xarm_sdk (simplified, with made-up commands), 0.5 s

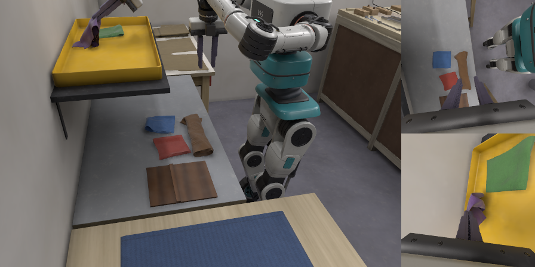R 757 -74 456, 81 -1 -58, -58 1 -81, 2. L 380 94 314, -1 -7 -100, -100 2 0, 36. Base. Camera 657 1172 756, -19 -80 -56, -97 22 1
right.set_servo_cartesian([756.8, -73.9, 455.9, -125.8, 0.2, -91.2])
right.set_gripper_position(15)
left.set_servo_cartesian([380.0, 93.5, 313.5, 179.8, -3.9, -91.2])
left.set_gripper_position(241)
base.move(0.0, 0.0, 0.0)

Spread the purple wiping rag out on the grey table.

right.set_servo_cartesian([731.7, -73.6, 434.0, -129.1, 0.2, -91.2])
right.set_gripper_position(0)
left.set_servo_cartesian([380.0, 93.5, 313.8, 179.8, -3.9, -91.2])
